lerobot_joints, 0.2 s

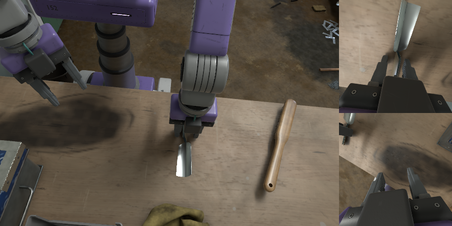R joints -16 44 9 91 -17 44 -5, 497 52 140, 7 28 -96, 62 -76 -17, 52. L joints 13 45 -5 89 -24 43 2, 501 311 18, 0 0 -100, 3 -100 0, 36. Torso joints 271. Camera 768 257 545, -51 1 -86, -8 100 6
{"right_j1.pos": -15.7, "right_j2.pos": 44.4, "right_j3.pos": 9.2, "right_j4.pos": 90.6, "right_j5.pos": -16.9, "right_j6.pos": 44.1, "right_j7.pos": -4.7, "right_grip.pos": 56, "left_j1.pos": 13.4, "left_j2.pos": 45.2, "left_j3.pos": -4.7, "left_j4.pos": 89.0, "left_j5.pos": -23.6, "left_j6.pos": 42.6, "left_j7.pos": 2.2, "left_grip.pos": 38, "t1.pos": 271.5}

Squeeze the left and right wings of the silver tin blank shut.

{"right_j1.pos": -15.7, "right_j2.pos": 44.4, "right_j3.pos": 9.2, "right_j4.pos": 90.6, "right_j5.pos": -16.9, "right_j6.pos": 44.2, "right_j7.pos": -4.7, "right_grip.pos": 56, "left_j1.pos": 13.5, "left_j2.pos": 45.5, "left_j3.pos": -4.8, "left_j4.pos": 89.1, "left_j5.pos": -23.8, "left_j6.pos": 42.0, "left_j7.pos": 2.2, "left_grip.pos": 38, "t1.pos": 271.5}
